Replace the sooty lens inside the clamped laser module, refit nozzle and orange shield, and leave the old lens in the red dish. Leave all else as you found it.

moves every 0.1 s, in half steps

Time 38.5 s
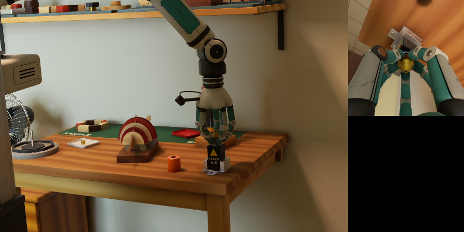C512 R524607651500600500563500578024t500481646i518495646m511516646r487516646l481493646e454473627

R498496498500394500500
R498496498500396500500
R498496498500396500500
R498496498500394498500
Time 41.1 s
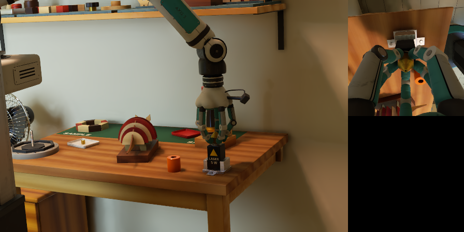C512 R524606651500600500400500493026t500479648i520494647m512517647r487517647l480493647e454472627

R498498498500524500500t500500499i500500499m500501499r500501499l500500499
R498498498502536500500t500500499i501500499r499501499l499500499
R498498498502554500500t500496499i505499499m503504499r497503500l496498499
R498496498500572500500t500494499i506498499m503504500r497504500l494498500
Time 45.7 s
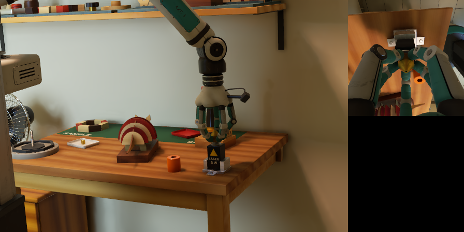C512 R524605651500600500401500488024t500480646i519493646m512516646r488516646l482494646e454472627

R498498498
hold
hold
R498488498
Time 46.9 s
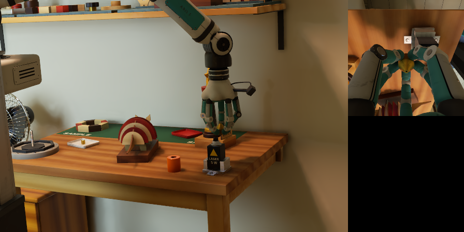C512 R529603661500600500401500483024t500481646i519493646m512516646r488516646l482494646e455480633

R532558576502490500500i484507491m488486490l517506490
R530558564500492498500
R528558552500494498500
R519552531
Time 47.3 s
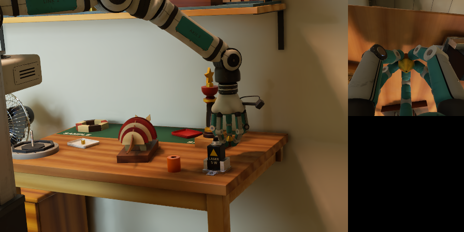C512 R537618678499600499403499476024t500481646i519494646m512516646r488516646l482494646e457504640

R508544515502498498500
R503534504
R500526500
R498514498
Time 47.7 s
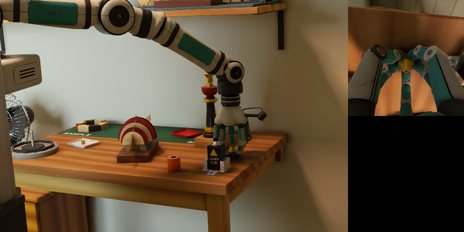C512 R538627680500600500403500475024t500481646i519494646m512516646r488516646l482494646e457516641

hold
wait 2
Rt500507497i490504495m492491495r507491495l510505495
Rt500501499i498501499m499498499r501498499l502501499
Rt500499500i501500500m500501500r500501500l499500500
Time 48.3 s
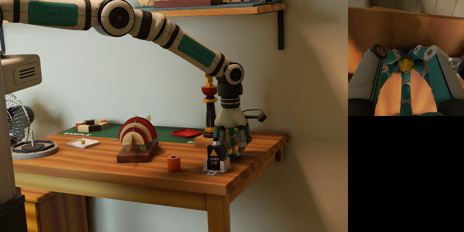C512 R538627680500600500403500475026t500480646i520494646m512517647r488517647l481493647e457516641

R498498498
Rt500499500i501500500m500500499r500500499
Rm500501500r500501500l499500500
Rt500496500i504499500m502503500r498503500l496499500
Ri504499499m503504499r497504499l496498499
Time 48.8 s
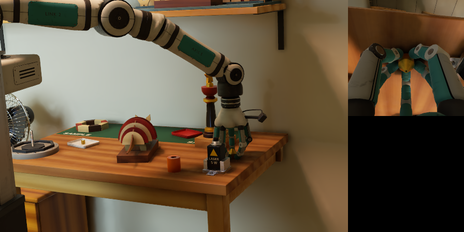C512 R538628680500600500403500475030t500478646i522493647m513519647r487519646l479493647e457517641

Rm503503500r498503500
Ri502499500l497499500
R498488498t500499501r499501501
R498468498
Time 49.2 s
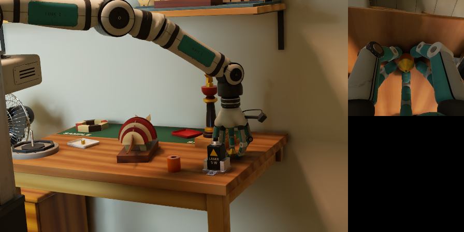C512 R538627680500600500403500475037t500475646i525492646m516521647r485522646l475491646e457516641

R495446493t500499500
R486426476500504500500t500499500
R477414457500506500500
R471414442500506500500
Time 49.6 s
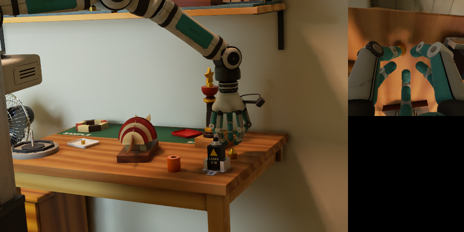C512 R536613675501600500403501477038t500473647i525492646m516521647r484522647l475491646e457495639

R465420431500508502500
R462426425500510502500
R460442425500510502500
R460476423498510502500
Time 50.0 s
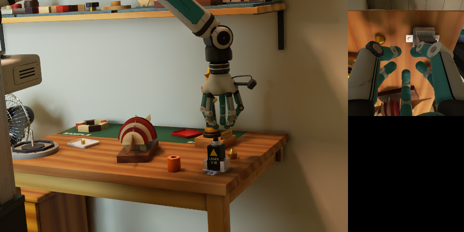C512 R529597660500600501401501484038t500473647i525492646m516521647r484522647l475491646e453472631

R465510435498508500500
R478532463
R490538485500502500500
R495534497
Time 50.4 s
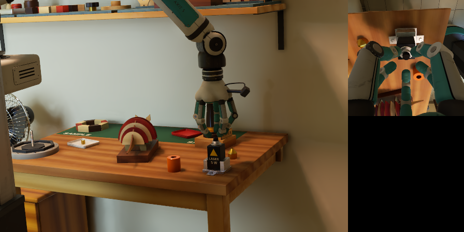C512 R524601651500600500401500488038t500473647i525492646m516521647r484522647l475491646e453470627

R498524498
R498510498
hold
R498496500500500500500
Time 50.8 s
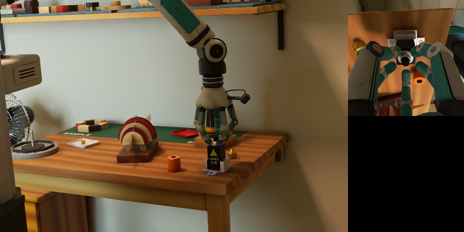C512 R524606650500600500401500488038t500473647i525492646m516521647r484522647l475491646e454472627

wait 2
R498498498
Rt500501500m499499500r501499500
Rt500505500i497501501m497496500r503496500l503501501
Ri496501501
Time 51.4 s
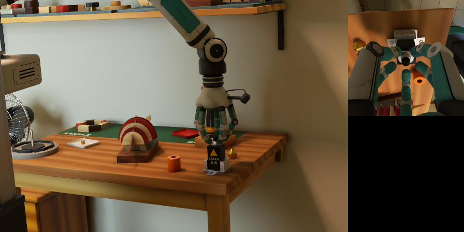C512 R524606651500600500401500488037t500474647i525492646m516521647r485522647l475491646e454473627

Rt500505500m496496500r503496500l504502500
Rt500505500i494502500m496496500r503496500l506502500
Rt500505500i494502500m496496500r503496500l506502500
Rt500505500i494502500m497495500r503495500l505502500
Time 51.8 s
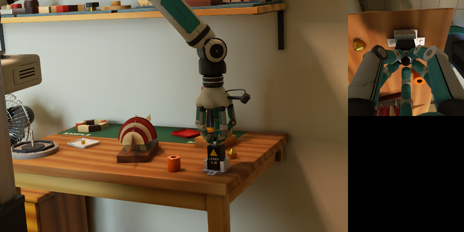C512 R524606651500600500401500488024t500480647i520493647m512516647r488517647l480493647e454473627

Rt500505500i494502500m497495500r503495500l506502500
Rt500505500i494502500m497495500r503495500l506502500
Rt500505500i493502499m496495499r504495499l506502499
Rt500500499i498501498r504495499l506502499
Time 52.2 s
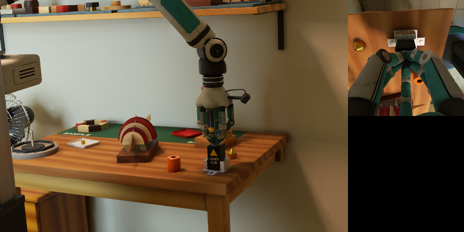C512 R524606651500600500401500488012t500486647i513495648m508511648r492511647l486496647e454472627

Rt500502499i496502498m498497498r502498499l503501499
Rt500506497i491503495m495493495r504494496l507502496
Rt500508496i489504494m494491494r506492494l509503494
hold
